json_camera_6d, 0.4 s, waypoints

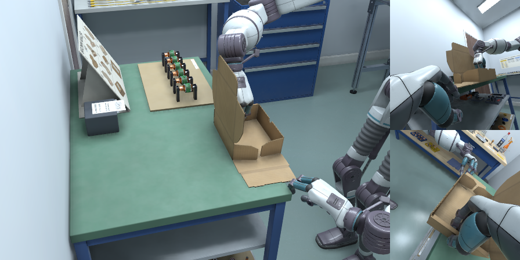R 155 -54 1434, -10 69 72, 26 72 -65, 3, tips 25 39 153, 33 63 151, 8 62 151. L 316 188 1187, -39 11 92, 70 68 22, 26, tips 21 -33 153, 33 -79 153, 10 -79 153. Base. Camera 1656, 0 -84 -55
{"right": {"position": [0.155, -0.054, 1.434], "rotation": [0.960, -0.126, 0.251, 0.263, 0.717, -0.645], "gripper": 0.003, "thumb": [0.025, 0.039, 0.153], "index": [0.033, 0.063, 0.151], "middle": [0.008, 0.062, 0.151]}, "left": {"position": [0.316, 0.188, 1.187], "rotation": [0.599, -0.726, 0.337, 0.702, 0.679, 0.215], "gripper": 0.026, "thumb": [0.021, -0.033, 0.153], "index": [0.033, -0.079, 0.153], "middle": [0.010, -0.079, 0.153]}, "base": [0.000, 0.000, 0.000]}

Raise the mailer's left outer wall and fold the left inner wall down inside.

{"right": {"position": [0.155, -0.043, 1.443], "rotation": [0.958, -0.133, 0.252, 0.268, 0.720, -0.640], "gripper": 0.000, "thumb": [0.025, 0.073, 0.139], "index": [0.031, 0.053, 0.147], "middle": [0.008, 0.054, 0.147]}, "left": {"position": [0.284, 0.120, 1.167], "rotation": [0.729, -0.609, 0.313, 0.612, 0.785, 0.101], "gripper": 0.036, "thumb": [0.021, -0.031, 0.153], "index": [0.034, -0.090, 0.155], "middle": [0.009, -0.087, 0.154]}, "base": [0.000, 0.000, -0.001]}
